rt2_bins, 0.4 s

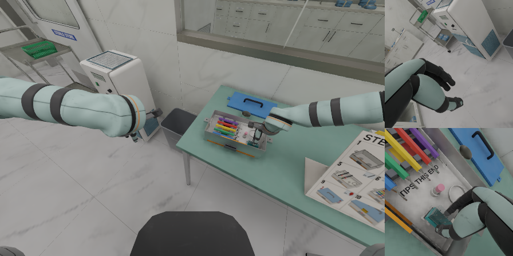R 468 -292 67, -30 15 -94, 87 -37 -33, 11, tips 12 23 104, 12 57 106, 6 37 59. L 387 204 227, 0 0 -100, -64 -76 0, 24, tips 12 -21 105, 18 -57 105, 4 -57 105. Base. Head 0 44. Camera 140 -1 581, 62 0 -78, 0 -100 0

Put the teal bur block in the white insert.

0 126 129 126 114 104 129 255 128 128 128 128 128 128 128 128 128 128 128 128 128 128 128 182 128 128 128 128 128 128 128 128 128 128 128 128 128 128
